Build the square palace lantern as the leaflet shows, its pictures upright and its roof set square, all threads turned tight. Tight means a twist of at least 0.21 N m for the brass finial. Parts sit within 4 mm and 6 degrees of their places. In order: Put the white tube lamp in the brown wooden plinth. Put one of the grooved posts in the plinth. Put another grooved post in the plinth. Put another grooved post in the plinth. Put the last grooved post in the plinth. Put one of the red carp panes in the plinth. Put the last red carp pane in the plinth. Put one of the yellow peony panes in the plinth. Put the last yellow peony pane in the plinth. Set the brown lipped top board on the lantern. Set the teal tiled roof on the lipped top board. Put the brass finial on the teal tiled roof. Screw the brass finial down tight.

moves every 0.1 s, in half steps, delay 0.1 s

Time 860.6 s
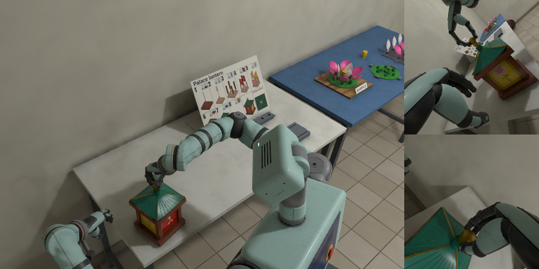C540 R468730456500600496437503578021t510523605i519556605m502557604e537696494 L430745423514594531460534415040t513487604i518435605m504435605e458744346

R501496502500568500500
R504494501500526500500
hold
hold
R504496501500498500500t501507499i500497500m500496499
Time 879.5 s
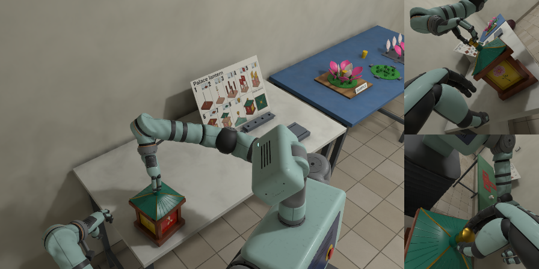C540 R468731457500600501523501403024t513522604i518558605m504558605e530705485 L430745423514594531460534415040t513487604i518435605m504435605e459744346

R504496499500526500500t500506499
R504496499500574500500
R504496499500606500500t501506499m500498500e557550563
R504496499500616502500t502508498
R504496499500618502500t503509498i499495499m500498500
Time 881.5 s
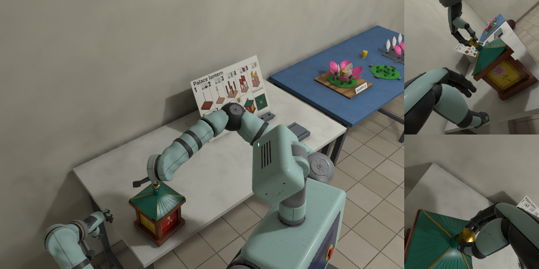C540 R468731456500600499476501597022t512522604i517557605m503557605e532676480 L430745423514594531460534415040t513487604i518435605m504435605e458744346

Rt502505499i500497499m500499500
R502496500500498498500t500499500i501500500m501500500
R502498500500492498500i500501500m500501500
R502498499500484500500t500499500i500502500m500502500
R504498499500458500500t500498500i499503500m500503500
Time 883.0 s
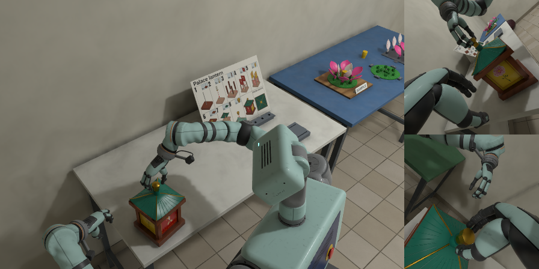C540 R469731457501600501420502440033t513516604i518563606m503562605e547712502 L430745423514594531460534415040t513487604i518435605m504435605e459744346

R502498500500386500500
R502498500500386500500
R504496499500386500500
R504496499500412500500
R502496499502458500500
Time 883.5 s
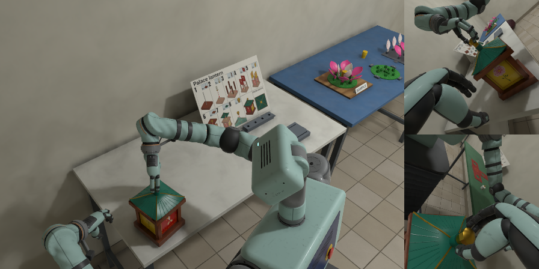C540 R469731457500600500505500400033t513516604i518563606m503562605e533709489 L430745423514594531460534415040t513487604i518435605m504435605e459744346

hold
hold
hold
hold
Rt500503500i500497500m500498500
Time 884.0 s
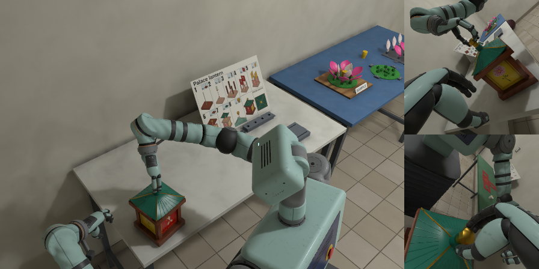C540 R468731457499600500524501403033t513516604i518563606m503562605e530706485 L430745423514594531460534415040t513487604i518435605m504435605e459744346

Rt500508500i500491500m500492500
Rt500507500i500492500m500493500
Rt500505499i500497499m500499500
Rt501508498i500495498m500500499
Rt501510497i500494498m500499499
R504496501500508500500
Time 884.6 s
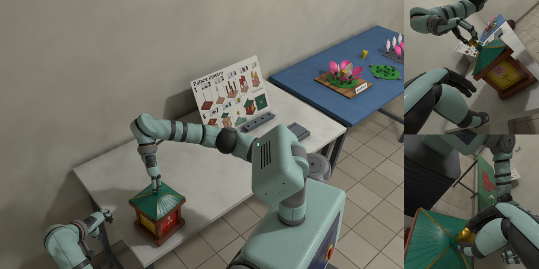C540 R468731457499600501523501403023t513522604i518558605m503558605e530705485 L430745423514594531460534415040t513487604i518435605m504435605e459744346

R504496499500550500500t501509498i500492498m500497499
R506498499500594500500
R506496499500614502500t501510498e561544564
R504496499500618502500
R502496499498616501500
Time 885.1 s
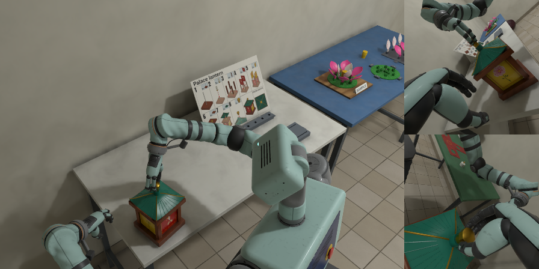C540 R469731457501600502454502411022t511522604i519557605m503557604e540712496 L430745423514594531460534415040t513487604i518435605m504435605e459744346

R502498499498616501500e535488533
R502498499498618501500
R503496497500618502500t504510498
R500496498500618502500
R500498498500616500500
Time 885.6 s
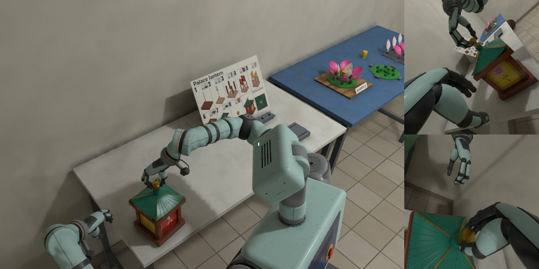C540 R469731456502600500400502502021t511523604i519557605m503557604e547706503 L430745423514594531460534415040t513487604i518435605m504435605e459744346

R500498498500618500500
R500498498502618500500
R500498500502618499500
R500496500502610499500
R500494500504570501500
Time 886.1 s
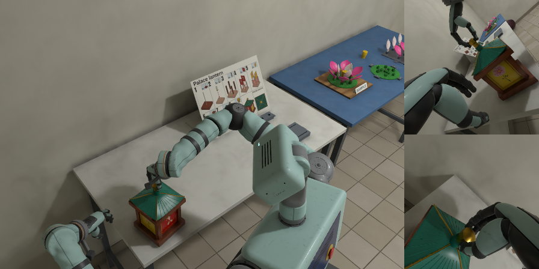C540 R468731456501600498457502590021t512523604i519557605m503557604e535682488 L430745423514594531460534415040t513487604i518435605m504435605e459744346

hold
R503496503
Rt505510498i499493499
hold
hold
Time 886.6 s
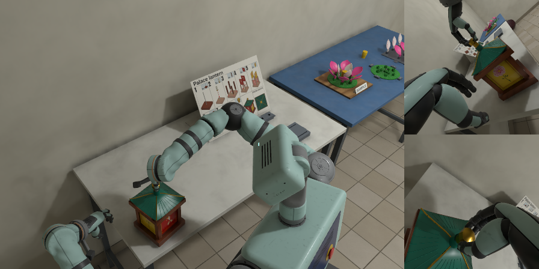C540 R468731456500600499476501597022t513522604i518557605m503557604e532675480 L430745423514594531460534415040t513487604i518435605m504435605e459744346

Rt503508498i499495499m500499500
R502496500500496500500t501502499i500498499e497516505
R502496500500486500500t500499500i501500500m500501500e501520515
R502498500500474498500t500498500i500501500
R502498499500440498500t500498500i500502500m500502500
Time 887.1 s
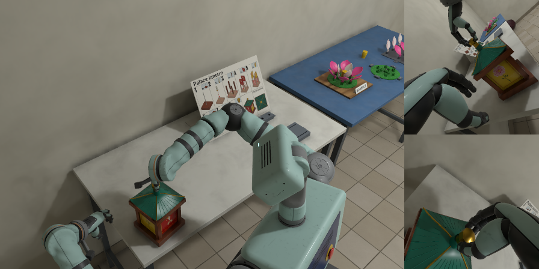C540 R468731456500600499472501596023t513521604i518558605m503557605e532677481 L430745423514594531460534415040t513487604i518435605m504435605e459744346

R504498499498404500500t500498500i500503500m500503500
R506496501498390500500t500496500i500504500m500504500
R507496504500386502500
R505498503500386502500t500497500m500501500e547600552
R504498501500386502500
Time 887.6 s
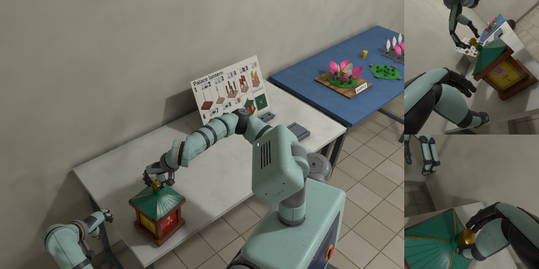C540 R468731456502600500405502532032t513517604i518562606m503562605e542696499 L430745423514594531460534415040t513487604i518435605m504435605e458744346

R502498500500386502500
R501500502500386500500
R503500503500386500500e488544483
R503498503498386500500m500501500
R502498500498386500500
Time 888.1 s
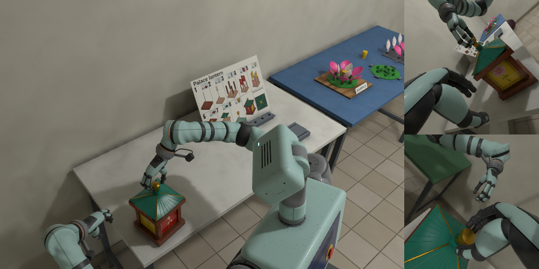C540 R469731457501600501427502432033t512516604i518563606m503562605e546713502 L430745423514594531460534415040t513487604i518435605m504435605e459744346

R502498500500386500500
R502498499500386500500
R502496499500396500500
R502496499502436500500
R504496501504478501500
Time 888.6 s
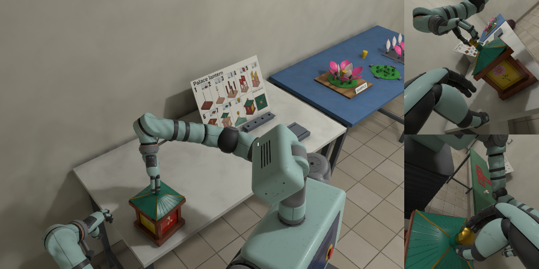C540 R468731456500600499519499402034t512516604i518563606m503563605e532707487 L430745423514594531460534415040t513487604i518435605m504435605e459744346

R506496501502496500500
hold
Rt500503500i499496500m501498500
Rt500508500i499490500m501492500
Rt500512500i500489500m500489500
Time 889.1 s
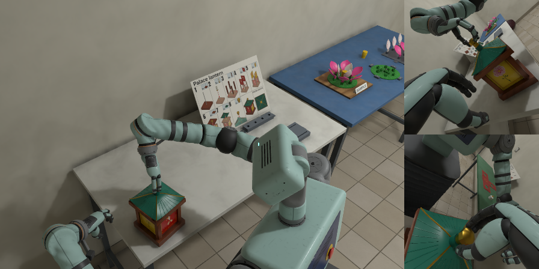C540 R468731457500600500523500403031t513517604i518561606m503562605e530705485 L430745423514594531460534415040t513487604i518435605m504435605e459744346

Rt500507500i500493499m500490500
Rt500499500i500499499m500495500
Rt501505498i500494498m500500499
R503498503t501510497i500491498m500500499
Rt501514496i499489497m500498498
R504498501500506500500t501510498i499490498
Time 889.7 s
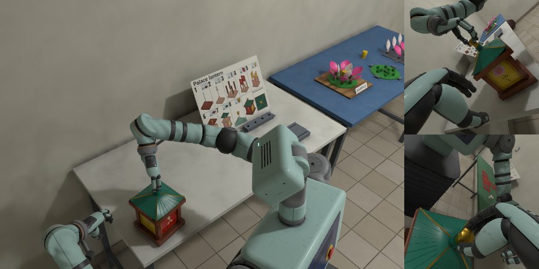C540 R468731456500600500523500403022t513521604i518556606m503556605e530705485 L430745423514594531460534415040t513487604i518435605m504435605e459744346

R504498501500544500500
R504498501502584500500t501510498e545544556
R506498501500602500500t502512497i499489497
R504498501498604501500
R504498501500604502500
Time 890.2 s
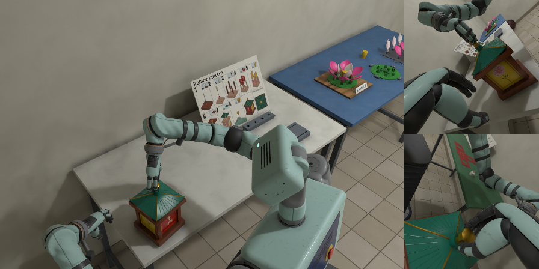C540 R468731456501600502481502402021t511521604i518556606m503555605e538712495 L430745423514594531460534415040t513487604i518435605m504435605e459744346

R504498501500604502500
R504498501498604501500e529484525
R504498501498604501500
R504498499500606502500
R504498499500606502500e478448487
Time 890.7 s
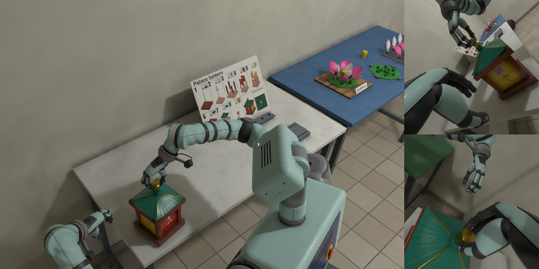C540 R468731456502600500404502471021t512522604i518556606m503555605e548708504 L430745423514594531460534415040t513487604i518435605m504435605e459744346

R502498500500604500500
R502498499500604500500
R502498499500604500500
R502498499502606500500
R502498500502606499500
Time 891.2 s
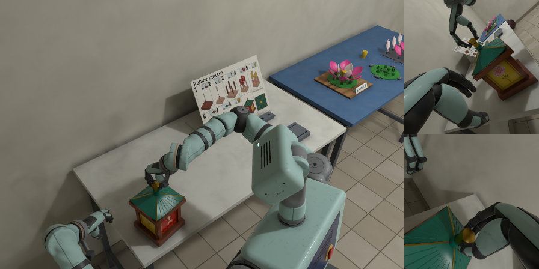C540 R468731456501600498424502565021t511522604i518556606m503555605e539690495 L430745423514594531460534415040t513487604i518435605m504435605e458744346

R502498500502598499500t504512497
R504496501502562500500
hold
hold
hold
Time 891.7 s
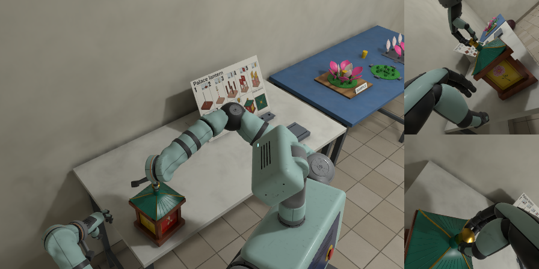C540 R468731457500600499481501598021t511521604i518556606m503555605e531675479 L430745423514594531460534415040t513487604i518435605m504435605e458744346

Rt503509498i499492498
R502498499500496500500t501503500i500497500m500499500
R502498499500488500500t499500500i500501500m500501500
R502498499500474500500t500499500i500501500m500502500
R502498499500438500500t500498500i500502500m500502500
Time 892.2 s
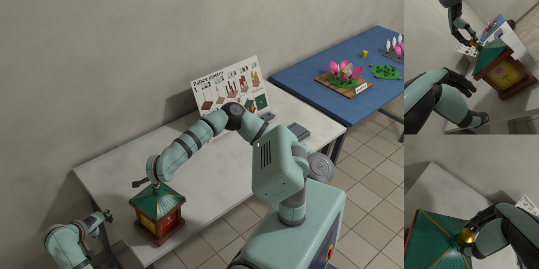C540 R468731457500600499478501598022t512521605i518557606m503556605e532675480 L430745423514594531460534415040t513487604i518435605m504435605e458744346

R504498499498404500500t500497500m500502500
R506498501498388500500t500495500i500506499m500505500
R506496501500384502500t500497500i500506499m500506500
R506496501500384502500i500504499m500504500
R504498501500386502500t501499500i500501500m500501500
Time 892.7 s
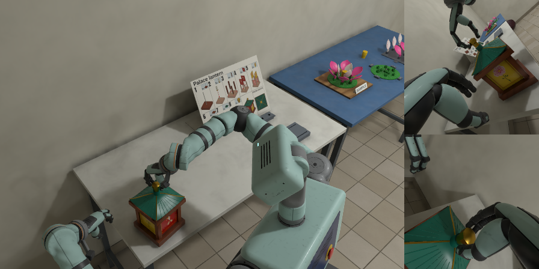C540 R468732456502600499416502555031t512517605i518561606m503561605e542694499 L430745423514594531460534415040t513487604i518435605m504435605e458744346

R501498502500384502500i500499500
R501498502500384500500t501500500
R503498503498386500500e489548485
R503498503498386500500
R502498500498384500500
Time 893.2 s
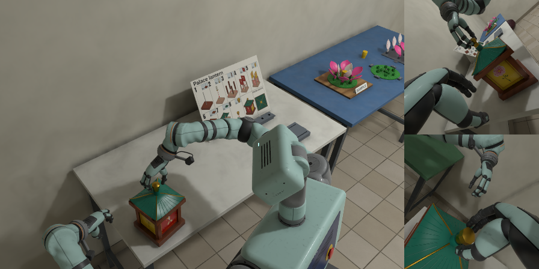C540 R469731457501600502419502441034t513516605i518563606m503563605e547710503 L430745423514594531460534415040t513487604i518435605m504435605e459744346

R502496499498384500500
R502496499500384500500
R502496499502394500500
R502496499502434500500
R502496499502476500500
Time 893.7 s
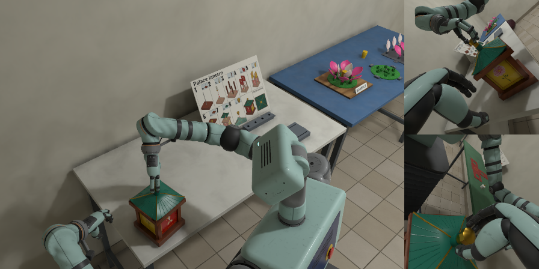C540 R469731457500600500513500401034t513516605i518563606m503563605e532706488 L430745423514594531460534415040t513487604i518435605m504435605e459744346

hold
hold
hold
hold
Rt500506500i500494500m500495500
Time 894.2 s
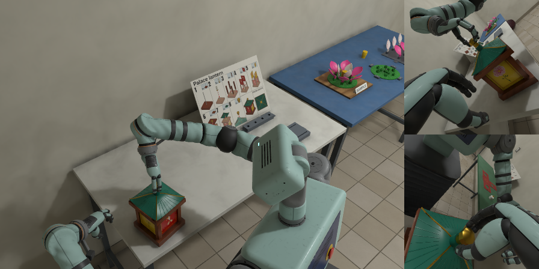C540 R468731457499600501524501403034t513516605i518563606m503563605e530704485 L430745423514594531460534415040t513487604i518435605m504435605e459744346

Rt500511500i500488500m500489500
Rt500509500i500491500m500491500
Rt500504499i499497499m501500500
Rt501507498i499496498m501502499
hold
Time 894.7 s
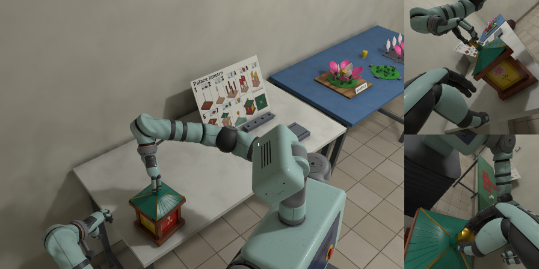C540 R468731457500600501524501403023t513521605i518557606m503556606e530704485 L430745423514594531460534415040t513487604i518435605m504435605e459744346

R504496501500524500500t501509498i500493498m500497499
R504496499500566500500t501508498
R506496499500594500500
R504496499498604501500t501509498i499492499e556536558
R504496499498604501500t502511497i499492498
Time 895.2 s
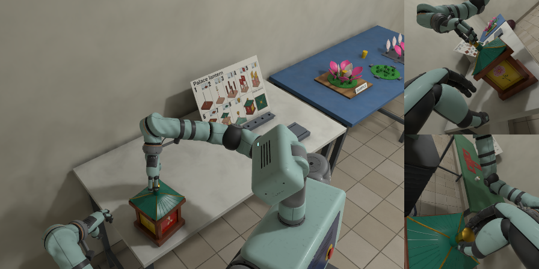C540 R468731457501600502481502402022t512522604i518557605m503557605e537709494 L430745423514594531460534415040t513487604i518435605m504435605e459744346

R504496499500604502500t502512497i499491498m500497499
R502498499500604502500
R502496499498604501500t503511497e520474519
R502496499498604501500
R500498498500604502500
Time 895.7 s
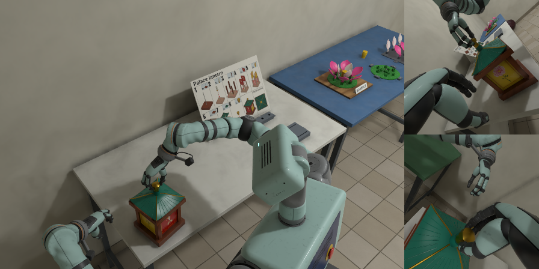C540 R469731456501600501407502463021t512522604i518557606m503556605e548707504 L430745423514594531460534415040t513487604i518435605m504435605e459744346

R500496498500604500500
R500496498500604500500
R500498498500604500500
R500498498502604500500
R500496500502604499500
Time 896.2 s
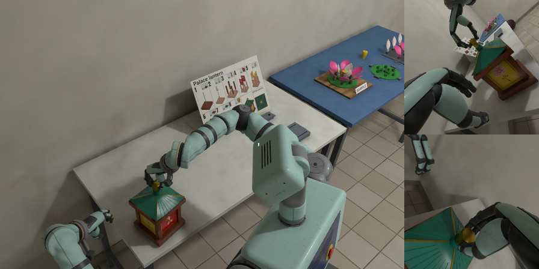C540 R468732456501600498413501549021t512522604i518556606m503556605e541689497 L430745423514594531460534415040t513487604i518435605m504435605e459744346

R500496500502606499500
R502496500502582499500
R502496500502538500500
hold
hold
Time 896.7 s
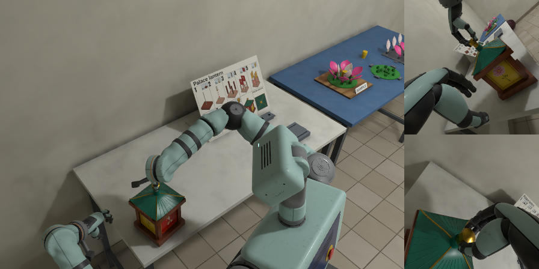C540 R468731456499600499480501598021t511522604i518556606m503556605e532673478 L430745422514594531460534415040t513487604i518435605m504435605e459744346

R502496500500500498500
hold
hold
R502496500500498500500t502506499i500496499m500499500 L519508496500504500500t500495500i500505500m500505500
R502496500500494500500t500499500i500499500m500499500 L539520493502508499500
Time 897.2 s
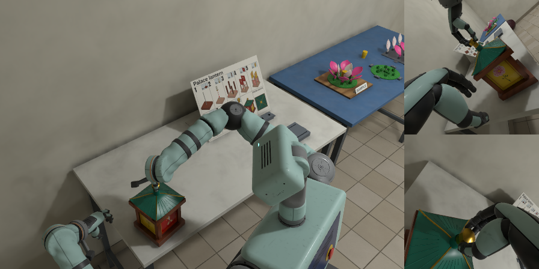C540 R468731456500600499481501598022t511522604i518556606m503556605e531673478 L430745423514594531460534415040t513487604i518435605m504435605e459744346

R502498499500488498500i500501500m500501500 L564538490505514497500i500505500m500505500
R502498499500474498500t500499500i500502500m500502500e505526524 L579554496505520497500t500499500i500501500m500501500
R504498499500440498500t500498500i500503500m500503500 L572564525507524496500t500495499i500504499m500502499
R506498501498408500500t500497500i500503500m500503500 L558570559507526496500t500499500i500502500m500502500
R505496503498394500500t501496500i500505500m500505500 L541570577505524495500t500497500i500503500m500502500e527522578
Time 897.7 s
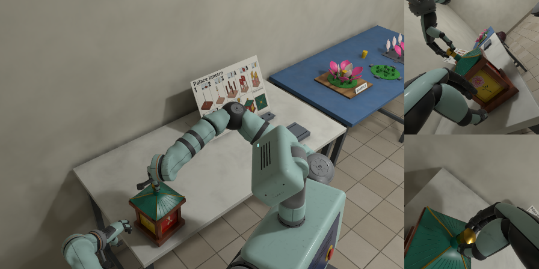C540 R468732456500600500464501593026t511520604i518558606m503558605e534678485 L444755422519593532451538422030t513482604i518440605m504440605e466755344

R505496503500390500500i500504500m500504500 L529570577503518497500t501489498i500507499m500504499
R504498501500390502500i500502500m500502500 L522562554502510499500t500498500i500501500m500501500
R502500499500390502500 L518552529t500502500i500498500m500499500
R502498500500390500500t501500500e531576526 L515540514
R502498500500390500500 L513532507
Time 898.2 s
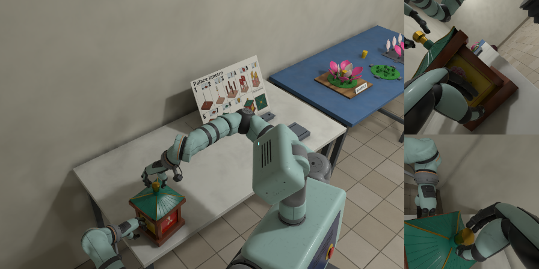C540 R468731456501600500400501509034t512516604i518563606m503563605e546700503 L454776439529590532440543433021t513477604i518444605m504443605e473760359

R502498500498390500500 L507522504
R502498500498392500500 L503514503
R502498500498392500500e459522464 L503510503m500499501
R502498500500390500500 L504510501
R502498500500390500500 Lm500499501
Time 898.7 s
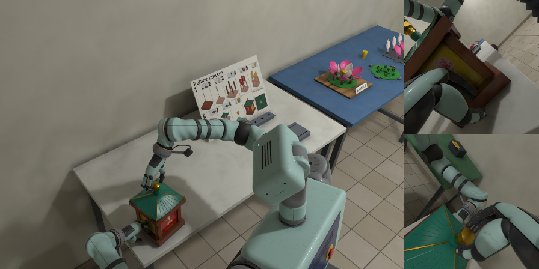C540 R468731457501600501442501419034t513516604i518563606m503563605e544711500 L455781440529590533440544433026t513480604i518442605m504442605e476762360

R502498500500398500500 L503510503
R500498500500436500500
Lm499499502
Lm499499502
R503498503502500500500
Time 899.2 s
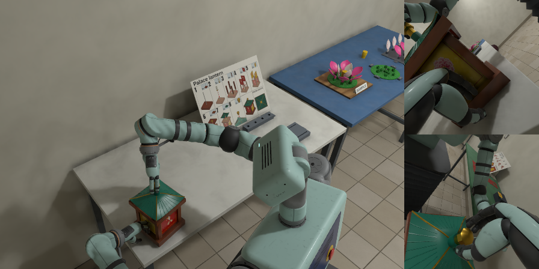C540 R468731456500600500508500400034t513516604i518563606m503563605e532707488 L455782440529590534440544433026t513480604i518441605m504441604e476762361

R503498503t500502500i500495499m500497500
Rt500508500i500490499m500492500 Lm500498503
Rt500511500i500489500m500488500
Rt500506499i500497499m501499499
Rt501514496i499492497m501499498
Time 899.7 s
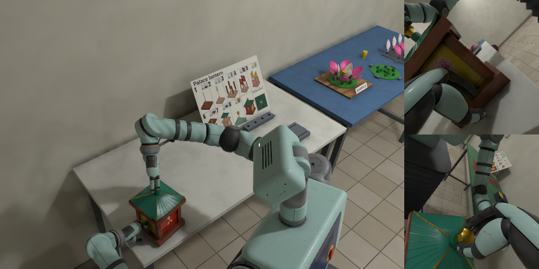C540 R468731456500600501508501400023t513520605i518556606m503556605e532707489 L455782440529590534440544433026t513480604i518442605m504442604e476762361

R501498502t502523491i499486494m501497497
R501498502500506500500t502523492i499485495m500495498 Lm499497503
R502496500500532500500t502523491i499483494m500493498
R503496503498560500500t502523492
R503496503498574500500t503523492
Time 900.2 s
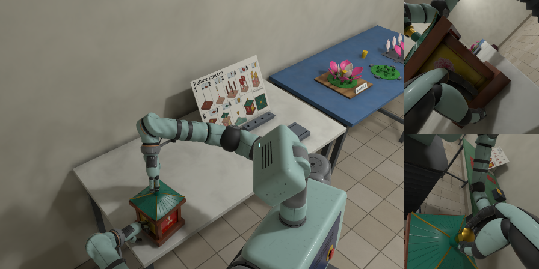C540 R468731457500600501503501400021t512523604i518556605m504556604e534708491 L455781440529590534440544433026t513480604i518442605m504442605e476762360

R501496502498576500500 Lm499496503
R501496502500576502500
R501496502500576502500
R501496502498576501500e531496526
R502496500498574501500
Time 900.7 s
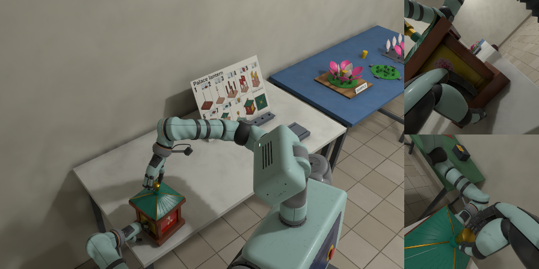C540 R469732457501600501432501427020t511523604i517556605m503556604e546710502 L455782440528590534440544433026t513480604i518442605m503442605e476762360

R502496500498570500500
R502496500498566500500t506523492
R502496500500558500500t506520493i500485495m500494498 Lm500496504
R501496502500550500500t506516496i500488497m500496499
R501496502500544500500t507518494i499487496m500495498
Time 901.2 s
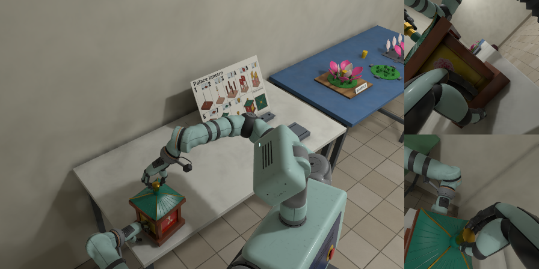C540 R469732456501600500403501477020t510523604i518556605m503556604e549704505 L455782440528590534440544433026t513480604i518442605m503441605e476762361

R502496500500538500500t507521493i498485495m500494498
R502496500500534500500t507518494i498486495m500495498
R502496500500532500500t507521493i499485495m501494498 Lm500495503
R502496500500528500500t507523492i499483494
R502496500500528500500
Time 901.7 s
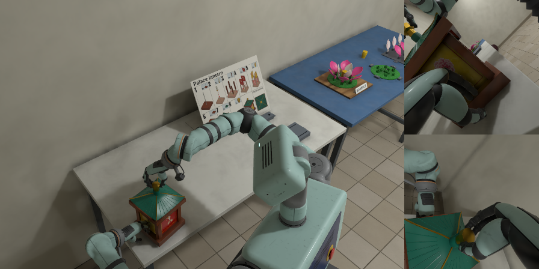C540 R469732457500600500402500518020t511523604i518556605m503556604e546697503 L455781440528590534440544433026t513480604i518442605m504442606e476762361

R502496500500526500500t508523492m500493498
R502496500500524500500e488492489
R502496500500524500500 Lm499495502
R502496500500524500500
R502496500500522500500 Lm499496502
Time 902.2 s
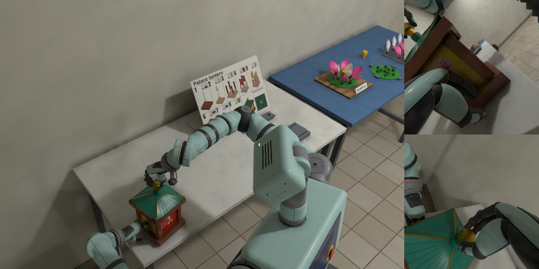C540 R469732457500600500409500541020t510523604i519556605m503556605e543693500 L455781440528590534440544433026t513480604i518442605m504441606e476762360

R502496500498520500500t509523491
R502496500498520500500
R502496500500518500500
R502496500500518500500t510523491
R502496500500520500500
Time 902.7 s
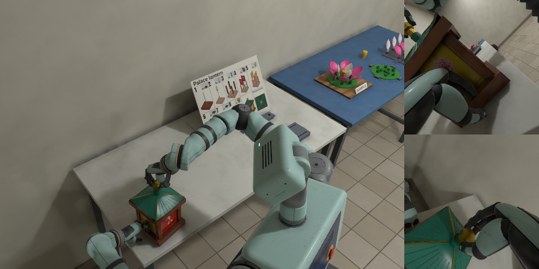C540 R469731457500600499417500556020t510523604i519556605m503556605e541689497 L455782440528590534440544433026t513480604i518442605m503441605e476762360

R502496500500520500500 Lm500497503
R502496500500520500500
R502496500500520500500
R502496500500520500500t511523491
R502496500500520500500
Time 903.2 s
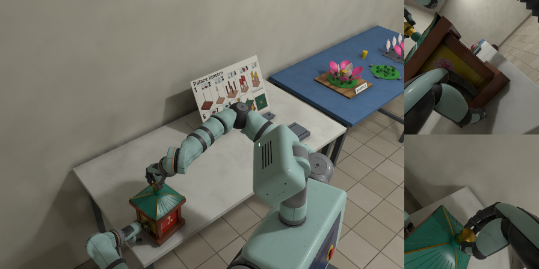C540 R469731457500600500430500571020t511523604i519556605m503556605e538685493 L455782440528590534440544433026t513480604i518442605m503441605e476762361

R502496500500520500500 Lm500498503
R500496500500518500500 L504510501
R500496500500518500500
R503496503500520500500
R503496503498520500500t501519493i498483494m501491497 Lm499499502
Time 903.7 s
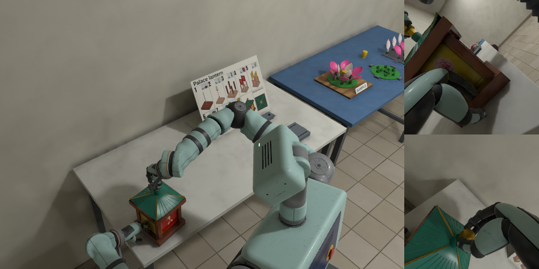C540 R468731456500600500443500582018t519525603i519555605m503557605e536681489 L455781440528590534440544433027t513480604i518442605m504440606e476762360

R505496503498520500500t496515495m501491496
R508496502500518500500t493511496m501490496
R506496499500518500500t493512495i499487495m501491497 Lm499503500
R504498499500518500500 Lm499505499
Rt494510496i499491497 Lm499506499
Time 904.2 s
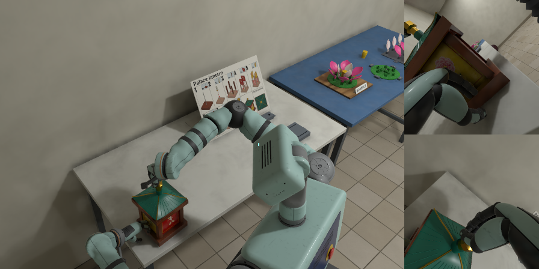C540 R468731457500600499459500591000t521538599i518546603m504554604e534677484 L455782441529590533440544433029t513480604i518441605m503436607e476762360

Ri499490496m500491497 Lm500507499
R506498499t495509497 Li500501501m500508499
Lm500509499
Rt495507497i499490496m500491497 Lm500510498
Rt494500500i499496498m500495498 Lm500511497
Rt492486504i500507501m500503500
Rt492476505i500515502m500508500 Lm500511497
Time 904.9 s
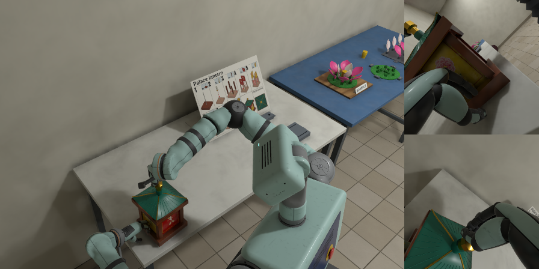C540 R468731457499600500463500593000t521541600i518547604m504554605e533675483 L455782441529590533440544433028t513480604i518442606m503437607e476762361

Rt491474505i500514501m500509500 Lm500511497
Rt489471504 Lm500512497
Rt491481500i500504500m500502500 Lm501512496
Rt498496500
Rt502503500 Li501499499
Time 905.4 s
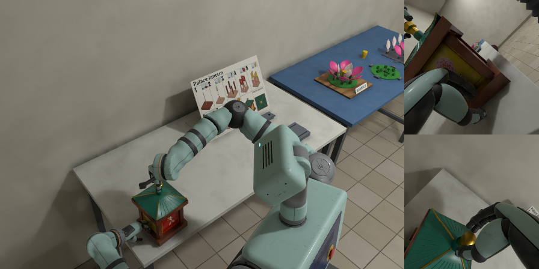C540 R469731456499600500463500593035t512514604i517561605m504563605e533675483 L455782441529590533440544433027t513480604i517442606m502440606e476762361

Rt503506500
Lm500496501
R504498501500502500500 Li500503500m500492503
hold
Li500504500m500496501
